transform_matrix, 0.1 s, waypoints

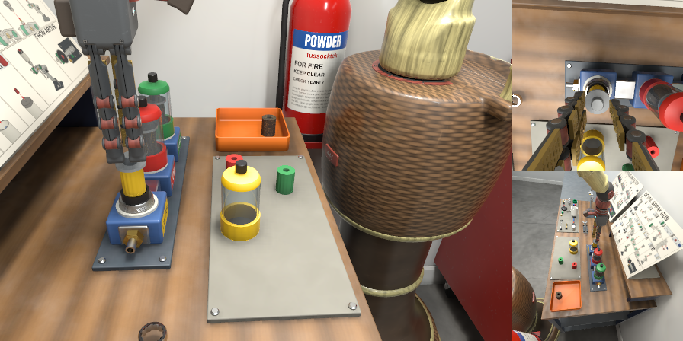R 613 216 1015, 0 0 -100, -10 -100 0, 32. Camera 580 672 1242, -25 -81 -53, -96 27 3
matrix: 0.995 -0.097 0.005 0.613 -0.097 -0.995 0.004 0.216 0.005 -0.005 -1.000 1.015; gripper: 0.032

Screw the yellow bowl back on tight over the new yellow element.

matrix: 0.981 0.192 0.002 0.564 0.192 -0.981 0.005 0.229 0.003 -0.004 -1.000 1.035; gripper: 0.067
